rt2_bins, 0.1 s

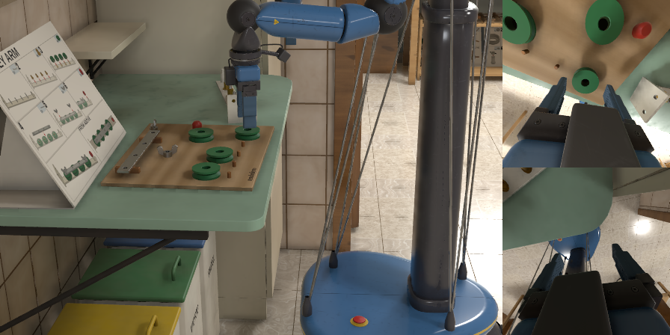R 271 -177 130, 0 0 -100, -4 -100 0, 94. L 353 312 55, 0 0 -100, 25 -97 0, 72. Base. Camera 176 1997 597, 9 -93 -36, -100 -9 -2

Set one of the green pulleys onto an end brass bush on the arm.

0 128 128 128 128 128 128 0 128 128 121 128 128 128 60 128 128 128
